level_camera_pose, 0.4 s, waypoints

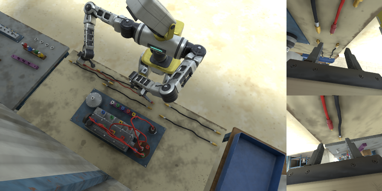R -482 1101 755, -58 76 30, -46 0 -89, 60. L 67 1099 447, 57 75 -34, 52 -1 86, 60. Base. Camera 1176, 0 92 38, 100 -1 0
R379775439442576530454500411060 L517775362557575466552499586060 B500500500

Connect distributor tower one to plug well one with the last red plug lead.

R380778438443577530454500411025 L516777361556576467552499586025
